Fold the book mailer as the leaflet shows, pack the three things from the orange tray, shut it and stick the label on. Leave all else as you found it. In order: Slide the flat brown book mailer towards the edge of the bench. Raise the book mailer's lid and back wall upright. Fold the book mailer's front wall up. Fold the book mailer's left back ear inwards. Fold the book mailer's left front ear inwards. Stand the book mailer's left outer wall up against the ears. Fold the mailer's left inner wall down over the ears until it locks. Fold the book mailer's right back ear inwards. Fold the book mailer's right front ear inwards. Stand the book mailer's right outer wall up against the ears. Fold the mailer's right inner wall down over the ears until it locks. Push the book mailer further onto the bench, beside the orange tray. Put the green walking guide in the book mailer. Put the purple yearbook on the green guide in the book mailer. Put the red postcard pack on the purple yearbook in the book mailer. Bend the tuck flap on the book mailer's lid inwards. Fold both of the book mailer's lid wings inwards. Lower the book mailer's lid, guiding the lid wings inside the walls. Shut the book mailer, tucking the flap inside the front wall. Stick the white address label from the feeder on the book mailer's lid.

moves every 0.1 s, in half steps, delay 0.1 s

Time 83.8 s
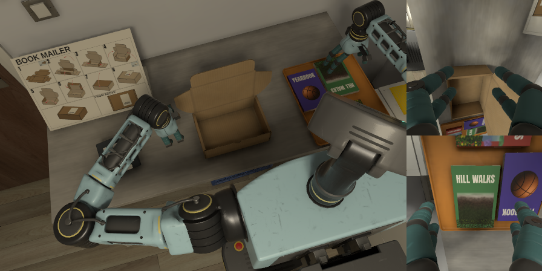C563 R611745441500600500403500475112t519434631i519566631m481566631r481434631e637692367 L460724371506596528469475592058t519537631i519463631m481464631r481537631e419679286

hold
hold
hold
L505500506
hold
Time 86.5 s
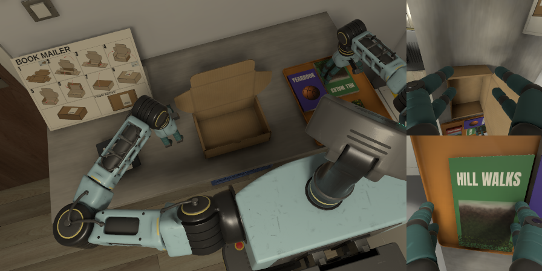C563 R613764443515599504404515477112t519434631i519567631m481567631r481434631e631698369 L459724370507596528469475592058t519537631i519463631m481464631r481537631e419679287

R523504502
R524504504i500496501
Rm500497502
R511500501i500496502m500496502
R507492499i500495502
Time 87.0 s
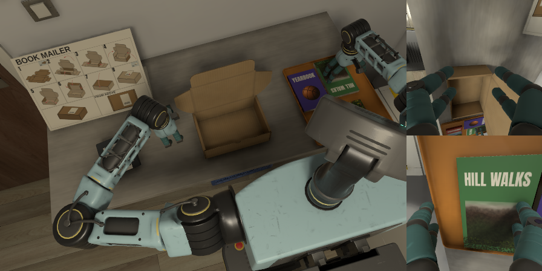C563 R616764443514599504404515477112t519434631i519568630m481569630r481434631e631698369 L459724370507596528469475592058t519537631i519463631m481464631r481537631e419679287

R502484499500500500500m500494503
R489486496498500510500i500496502m500495502
R477490493495500519500i500500501m500498501
R477496490497500518500i500502500m500501499
Ri500502499m500502499
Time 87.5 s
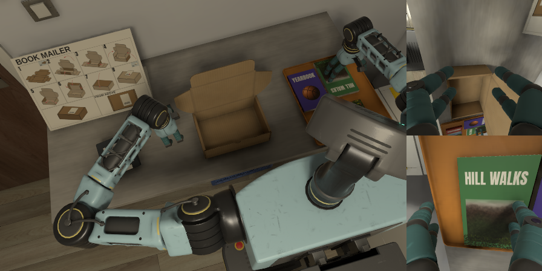C563 R615763443510599502403511477112t519434631i519564632m481564632r481434631e632697369 L459724370507596528469475592058t519537631i519463631m481464631r481537631e419679287

R493498495499500506500
hold
hold
hold
R488498494504500489500
